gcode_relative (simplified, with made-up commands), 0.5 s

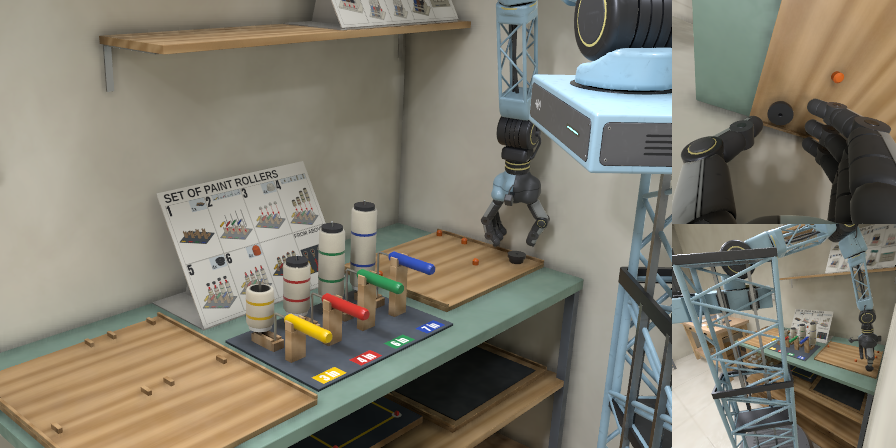R 50 -665 86, -8 -13 -99, 90 -44 -1, 57, tips 0 -41 176, 30 39 178, 0 40 178, -30 39 178. Base. Camera 507 1262 750, 0 -95 -32, -100 0 1

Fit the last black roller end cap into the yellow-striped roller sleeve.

G91 G1 X-6.9 Y-5.9 Z-11.2 A-0.2 B-0.3 C-0.8 S57.1
